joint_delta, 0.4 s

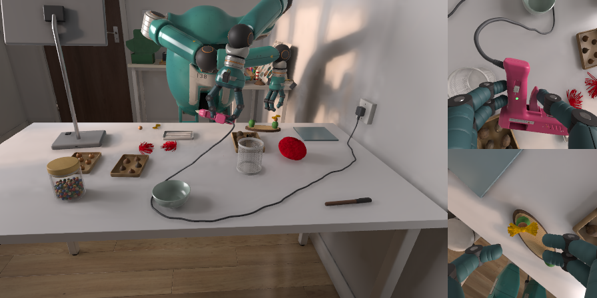R joints 95 -14 -64 64 63 -97 142, 316 253 95, 1 0 -100, 65 -76 1, 48, tips 0 -33 129, 12 32 130, -12 32 131. L joints 128 25 -121 64 -42 49 -74, 601 -47 176, 13 -23 -96, -49 -86 14, 37, tips 0 27 146, 12 -27 147, -12 -27 147. Torso joints 441. Base. Camera 1394 -223 452, -88 21 -43, 21 98 3

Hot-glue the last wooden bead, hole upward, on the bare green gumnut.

R510505492507517503509501i500500500m500501500 L500500501499501501499485t500491498i500506499m500507499 B500500500
